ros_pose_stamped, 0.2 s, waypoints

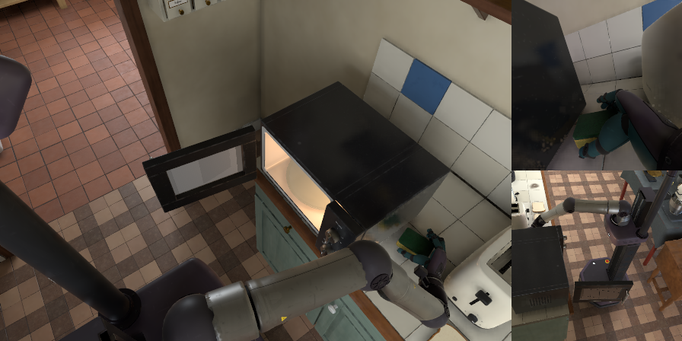R 735 -74 33, 26 80 -54, 95 -12 28, 91, tips 16 -5 125, 21 105 125, 4 98 126, -13 100 123, -28 98 106. Camera 85 -180 1042, 32 50 -81, 83 -56 -2
pose: {position: {x: 0.7353, y: -0.0742, z: 0.0329}, orientation: {x: -0.614, y: -0.626, z: -0.431, w: 0.215}}
gripper: {position: 0.0914}
thumb: {thumb_x: 0.0162, thumb_y: -0.0051, thumb_z: 0.1245}
index: {index_x: 0.0213, index_y: 0.1047, index_z: 0.1245}
middle: {middle_x: 0.0040, middle_y: 0.0979, middle_z: 0.1257}
ring: {ring_x: -0.0125, ring_y: 0.1004, ring_z: 0.1225}
little: {little_x: -0.0282, little_y: 0.0983, little_z: 0.1055}

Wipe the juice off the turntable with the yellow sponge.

pose: {position: {x: 0.7353, y: -0.0743, z: 0.0331}, orientation: {x: -0.614, y: -0.626, z: -0.431, w: 0.215}}
gripper: {position: 0.0662}
thumb: {thumb_x: 0.0192, thumb_y: 0.0139, thumb_z: 0.1245}
index: {index_x: 0.0213, index_y: 0.1007, index_z: 0.1255}
middle: {middle_x: 0.0040, middle_y: 0.0829, middle_z: 0.1257}
ring: {ring_x: -0.0125, ring_y: 0.0874, ring_z: 0.1235}
little: {little_x: -0.0272, little_y: 0.0883, little_z: 0.1095}
